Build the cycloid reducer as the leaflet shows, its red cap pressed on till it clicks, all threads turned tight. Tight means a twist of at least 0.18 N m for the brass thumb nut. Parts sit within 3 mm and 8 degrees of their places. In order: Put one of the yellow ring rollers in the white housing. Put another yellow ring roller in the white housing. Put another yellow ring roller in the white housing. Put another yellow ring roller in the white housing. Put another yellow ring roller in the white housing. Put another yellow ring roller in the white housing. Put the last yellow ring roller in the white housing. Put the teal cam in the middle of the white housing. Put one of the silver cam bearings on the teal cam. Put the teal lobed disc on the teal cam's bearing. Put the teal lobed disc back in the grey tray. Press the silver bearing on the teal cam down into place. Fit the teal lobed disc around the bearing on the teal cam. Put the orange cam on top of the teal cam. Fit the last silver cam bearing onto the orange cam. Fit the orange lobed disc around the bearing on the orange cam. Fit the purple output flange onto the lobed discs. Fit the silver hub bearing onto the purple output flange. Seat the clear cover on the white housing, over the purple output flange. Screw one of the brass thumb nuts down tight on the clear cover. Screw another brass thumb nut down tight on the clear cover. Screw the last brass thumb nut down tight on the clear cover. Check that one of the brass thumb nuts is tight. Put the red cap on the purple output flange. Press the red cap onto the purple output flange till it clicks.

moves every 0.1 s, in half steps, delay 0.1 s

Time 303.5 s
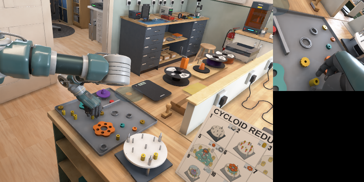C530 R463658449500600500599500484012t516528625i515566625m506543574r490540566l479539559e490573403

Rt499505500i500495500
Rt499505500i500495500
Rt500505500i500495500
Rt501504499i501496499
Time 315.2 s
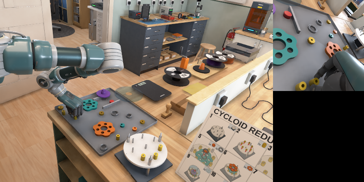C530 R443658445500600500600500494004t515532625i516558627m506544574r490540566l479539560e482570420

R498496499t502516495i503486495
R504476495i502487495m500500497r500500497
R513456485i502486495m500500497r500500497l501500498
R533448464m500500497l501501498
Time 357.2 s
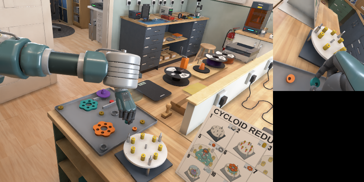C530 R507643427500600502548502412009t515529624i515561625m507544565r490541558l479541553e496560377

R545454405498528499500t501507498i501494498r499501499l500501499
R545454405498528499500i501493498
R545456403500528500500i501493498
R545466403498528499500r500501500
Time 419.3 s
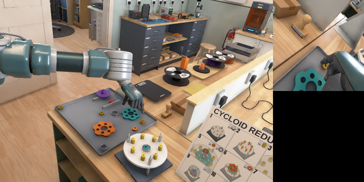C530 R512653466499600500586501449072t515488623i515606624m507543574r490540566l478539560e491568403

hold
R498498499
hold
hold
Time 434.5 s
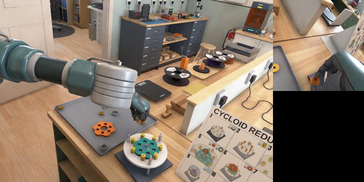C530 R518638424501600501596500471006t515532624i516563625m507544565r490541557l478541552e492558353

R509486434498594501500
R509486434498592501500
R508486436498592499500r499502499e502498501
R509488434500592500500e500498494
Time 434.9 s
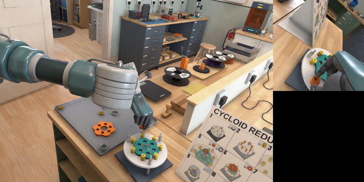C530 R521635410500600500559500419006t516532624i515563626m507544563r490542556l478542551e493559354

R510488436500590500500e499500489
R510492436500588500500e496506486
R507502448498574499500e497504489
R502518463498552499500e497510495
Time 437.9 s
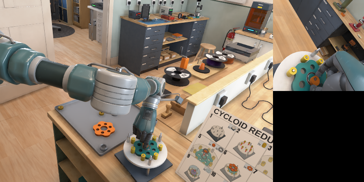C530 R524640393498600499478498403010t516530625i516565626m507545563r490543556l478542551e492562353

Rt500492500i500508500m500499504r500498504l501498502
Rt500488500i500511500m500498507l500499503
Rm500498507r500498507l501498506
Rm499500506r500500504l500500504
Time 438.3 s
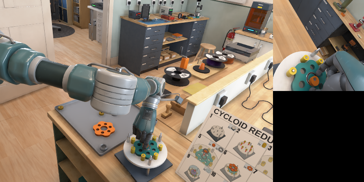C530 R524640393498600499478498403020t515523625i516572626m507544567r490542559l478541553e492562353

Ri499501500m499500504r500500504l500500502
Rm500500503l500500502
Rm500500502r500500502
Rr500500502
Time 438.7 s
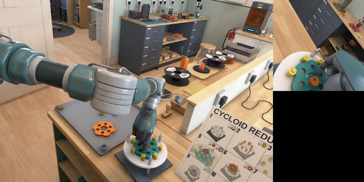C530 R524640393498600499478498403028t515517625i515577626m506543573r490541564l478540558e492562353

Rl501500501
Rr500499501
hold
R498496501l500499501
R491486502
R482472503
R460470509
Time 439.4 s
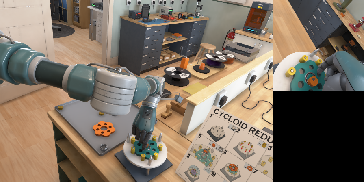C530 R524639393498600499478498403028t515517625i515577626m506543574r490540566l478539560e492562353

R430484519
R409502526501502498500
R400516527
R398524527502502501500
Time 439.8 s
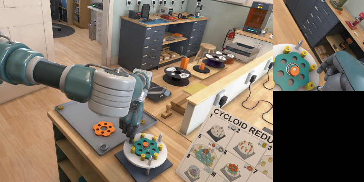C530 R510636397499600499477499403028t515517625i515577626m506543574r490540566l478539560e491561350

R398528527e504506514
R405534524
R416546523
R437556517502502501500
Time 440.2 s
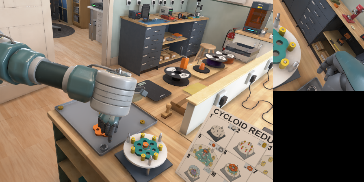C530 R490643402499600500477500403028t515517625i515577626m506543574r490540566l478539560e492563353

R464556508
R485542502
hold
hold
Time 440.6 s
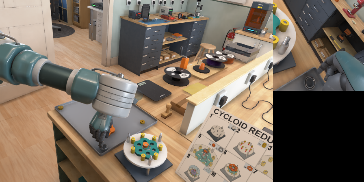C530 R483653404499600500476500403028t515517625i515577626m506544574r490540566l478539560e493568358

hold
hold
R497504497499508498500t499503500i500496500
R497512495499516498500t500504499i501495499
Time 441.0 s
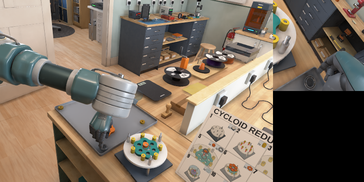C530 R483653404499600501475500403028t515517625i515577626m506543574r490540566l478539560e493568358

R497522495500514500500t500510499i501489498m500500498r500500498l501501498
R499530498500506500500t500501500i500497500m500500501r501500500l501500500
R496528499t500505499i500494499m500500499r500500499l501500499
R498520501t500497501i499504501m500500501r500500501l500500501
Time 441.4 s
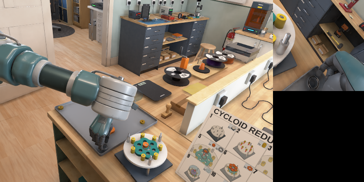C530 R483658403500600500468500405018t515523624i516569625m506543573r490540565l479539559e493570358

hold
R496502499i500504501m500500501
Ri500503500
Rt500498500
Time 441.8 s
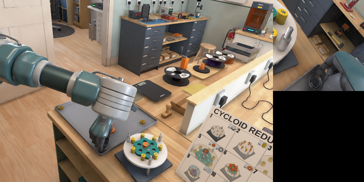C530 R483660403500600500468500405021t515522625i515571626m506543574r490540566l479539559e493571359

Rt500504500i500497500
Rt500506500i500495500
hold
Rt500506500i500494500
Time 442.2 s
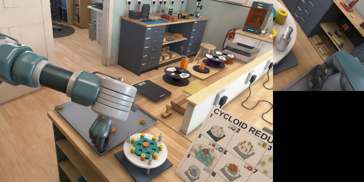C530 R483660403500600500468500405018t515524625i515570626m506543574r490540566l479539559e493571359

Rt500503499i500498499
Rt500508498i500493498m500500499r500500499l500500499
Rt501513497i502488497m500500497r500500497l501500497
Rt501516496i502486497
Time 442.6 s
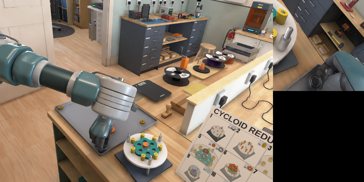C530 R483660403500600500468500405016t515525625i515568625m506543574r490540565l478539559e493571359

R498496499m500500497r500500497
R496474499t501516496i501486496m500500497r500500497l501500498
R496448501m500500497l501500498
R496424501m500500497r500500497l500500498
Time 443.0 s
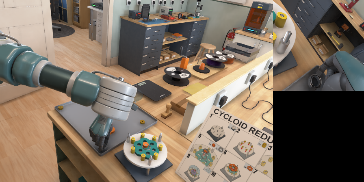C530 R483657403500600500468500405014t515526624i515568625m506544569r490540561l479539556e493571359

R498412499498498499500m500500497r500500497l500500498
R504406499498490499500
R516408496500478500500m500500497r500501498l500501498e497460482
R538420490500452500500e496458478
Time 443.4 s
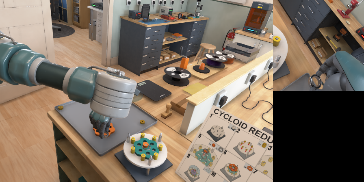C530 R484639403500600500473500404015t515526624i515568625m506544566r490540559l479539553e492565354

R559438484500428500500e491460474
R568462480498414499500m500501498r500501499l500501499e487472465
R573482480498408499500e482484453
R575494480500406500500
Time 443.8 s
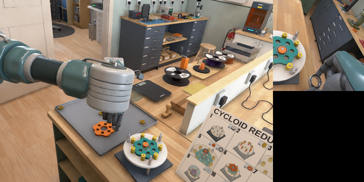C530 R497628399500600500523500403015t515526624i515568625m506544563r490541557l478541552e491557348

R575494480501406498500r499501499l500501499
R573496480501406498500
R573498480501406498500
R573510480501410498500
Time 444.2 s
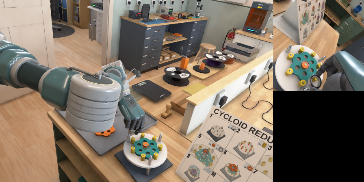C530 R513627395499600501578501438015t515526624i515568625m506545563r490542556l478542551e484557333

R566524482501418498500
R543542488501444498500
R521550494501470496500
R504536499
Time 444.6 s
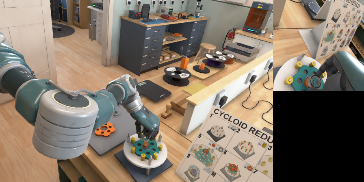C530 R524633392500600500598500481015t515526624i515568625m506545563r490542556l478542551e475560320

hold
hold
hold
hold
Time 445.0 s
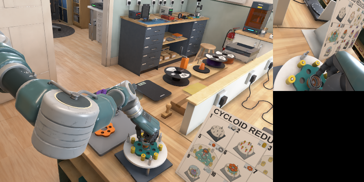C530 R525636392501600501599499484015t515526624i515568625m506545563r490542556l478542551e474561320

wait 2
R498504499
R500508500
R500510500502500501500
R498508499
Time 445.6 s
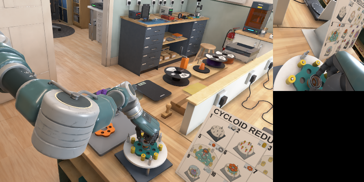C530 R525637392501600501599499484015t515526624i515568625m506545563r490542556l478542551e475561321

R497508497500500500500
R496508499
R496508499
hold
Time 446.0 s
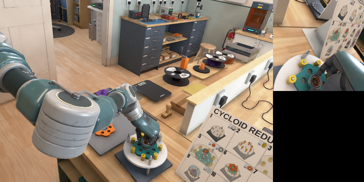C530 R525638392501600502599500484015t515526624i515568625m506545563r490542556l478542551e475561321

hold
hold
R496496499
R496488499
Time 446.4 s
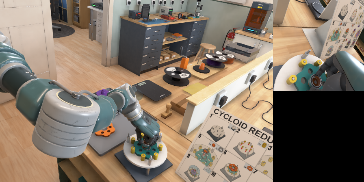C530 R525638392501600502599500484015t515526624i515568625m506545563r490542556l478542551e475561321

R496488499
hold
hold
hold
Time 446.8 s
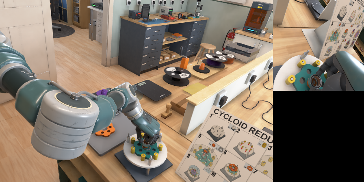C530 R525637392500600501599500484015t515526624i515568625m506545563r490542556l478542551e474561320

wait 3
R496500501501500496500
R496502501504500495500
R496504499
R496504499
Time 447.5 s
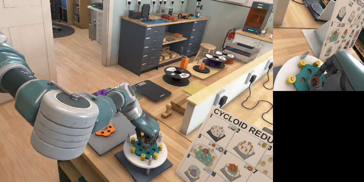C530 R525637392502600502599498484015t515526624i515568625m506545563r490542556l478542551e474561320

R498508501
R498508501
R498506501
hold
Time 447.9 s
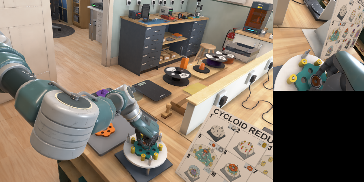C530 R525639392502600503599498484015t515526624i515568625m506545563r490542556l478542551e474561320

hold
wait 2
R496500499
R496502499
R496504499
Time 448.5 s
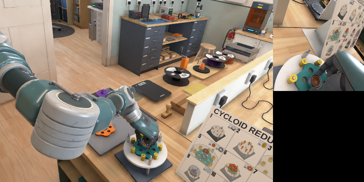C530 R525639392503600503599498484015t515526624i515568625m506545563r490542556l478542551e475561320

hold
hold
hold
R496498499500490500500
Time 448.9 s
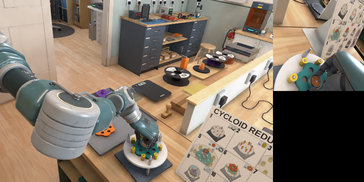C530 R525640392503600503599498484015t515526624i515568625m506545563r490542556l478542551e475561320

R496498499500482500500
R496498499500486500500
hold
hold
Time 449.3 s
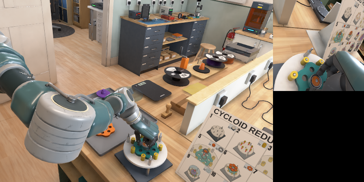C530 R525640392502600503600498492015t515526624i515568625m506545563r490542556l478542551e473561319

Rt500511497i502489497r500501500
Rt500504499i501496499
Rt500499500i500501500r500499500
Rt500499500r500499500
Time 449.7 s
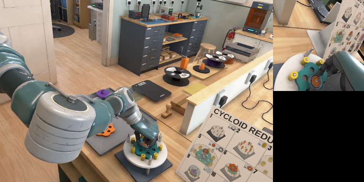C530 R525640392502600503600498492016t515525624i515568625m506545563r490543556l478542551e473561319

Rt500498500i499502500
Rt500498500i500502500
Rt500494500i500506500m500500502r500500501l500499501
Rt500489500i500510500m500499506r500498503
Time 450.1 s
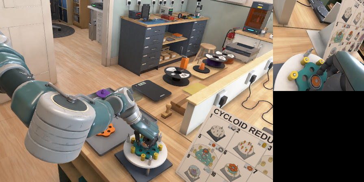C530 R525640392502600503600498492020t515523624i515571625m506545563r490542556l478542551e473561319

Rt500485500i500515500r500499506l501498505
Rt500483500i500517500m500500506l501499503
Rt500483500i500517500m500500506r500500503l501499506
Rt500482499i500517499r500500502
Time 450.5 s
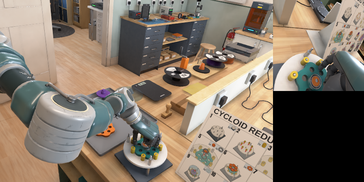C530 R525640392502600503600498492046t515506625i515589626m506544570r490540562l478540555e473561319

Rt501485498i501515498m500500503r500500502l500499504
Ri501515496r500500502l500500502
Ri501516495r500500502l500500501
Rt500498500i501517494r500500502
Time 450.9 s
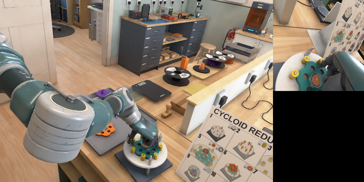C530 R524640392502600503600499492066t515489623i515596627m506544574r490540564l478539559e473561319

Ri500518493
Ri500519492
Ri500521492
Ri500522491
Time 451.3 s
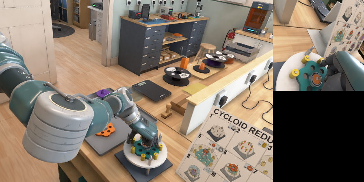C530 R523640392501600503600499493068t515487623i516598626m506544574r490540566l478539559e473561318

Ri500523490
Ri500524489
Ri500524489
Ri500525488
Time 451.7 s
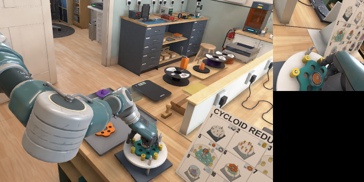C530 R523640392501600503600499493069t515487623i515600626m506544574r490540566l478539559e473561318

Ri500525487
Ri500526487
Ri500527486
Ri500528485
hold
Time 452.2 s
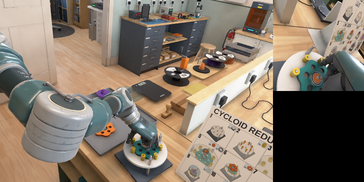C530 R523640392501600503600499493070t515487623i515600625m506544574r490540566l478539559e473561318

Ri500529484
R513496500499500496500i500530483
Ri500530483
Ri500531483
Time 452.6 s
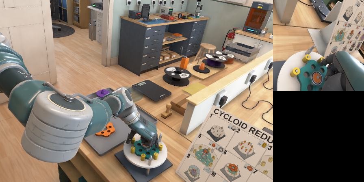C530 R523640392501600503600499493070t515487623i515601625m506544574r490540566l478539559e473561318

Ri500531482
hold
hold
hold
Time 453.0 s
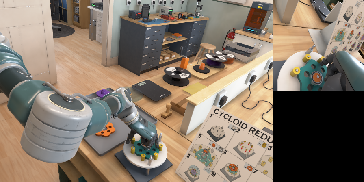C530 R522640392501600503600499494070t515487623i515602625m506544574r490540566l478539559e473561318

hold
hold
hold
hold
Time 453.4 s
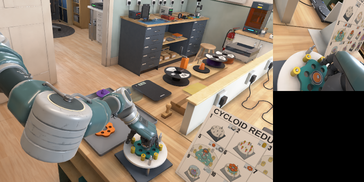C530 R522640392501600503600499494070t515487623i515602625m506544574r490540566l478539559e473561318

Ri501530483
hold
hold
hold
hold
hold
Ri500530483
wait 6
R515488500
R515470500
